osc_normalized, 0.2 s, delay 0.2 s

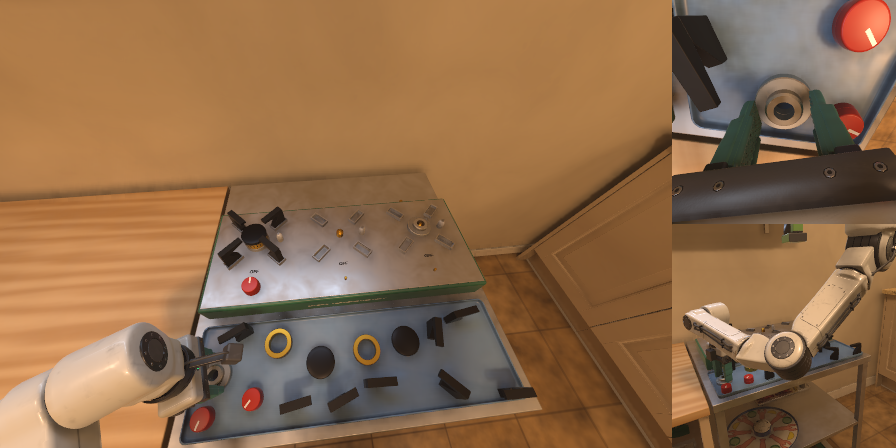R 491 446 810, 1 0 -100, -81 -59 0, 49. Base. Head 10 54. Camera 514 208 1328, 58 10 -81, 17 -98 0

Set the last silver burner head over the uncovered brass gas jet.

[0.000, 0.000, 0.000, 0.000, 0.000, 0.000, 0.51, 0.000, 0.000, 0.000, 0.000, 0.000]
